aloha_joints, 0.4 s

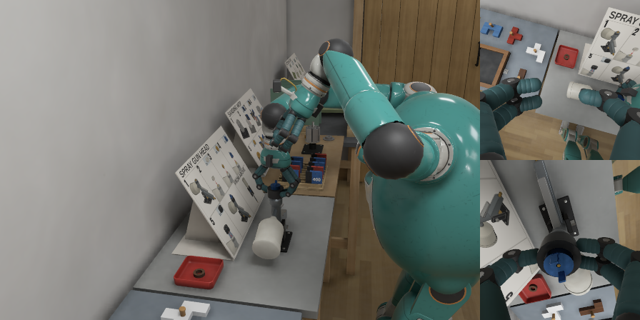R joints 109 13 -73 78 96 -91 -83, 394 140 160, 1 -1 -100, -99 17 -1, 39, tips 0 -30 129, 12 26 130, -12 26 130. L joints 102 107 -42 135 -75 101 -16, 335 335 388, 54 17 -82, 32 -95 1, 42, tips 0 31 129, 12 -29 130, -12 -29 130. Torso joints 475. Base. Camera 51 1270 739, 34 -86 -37, -94 -35 -5
[1.788, 1.867, -0.732, 2.354, -1.318, 1.756, -0.274, 0.33, 0.000, 0.031, 0.129, 0.012, -0.029, 0.130, -0.012, -0.029, 0.130, 1.895, 0.231, -1.279, 1.354, 1.678, -1.588, -1.454, 0.31, 0.000, -0.030, 0.129, 0.012, 0.026, 0.130, -0.012, 0.026, 0.130, 0.475, 0.000, 0.000, 0.000]

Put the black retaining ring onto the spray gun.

[1.789, 1.865, -0.732, 2.354, -1.318, 1.757, -0.273, 0.33, 0.000, 0.031, 0.130, 0.012, -0.028, 0.130, -0.012, -0.028, 0.130, 1.908, 0.241, -1.302, 1.366, 1.691, -1.563, -0.560, 0.19, 0.000, -0.022, 0.126, 0.012, 0.018, 0.128, -0.012, 0.018, 0.128, 0.475, 0.000, 0.000, 0.000]
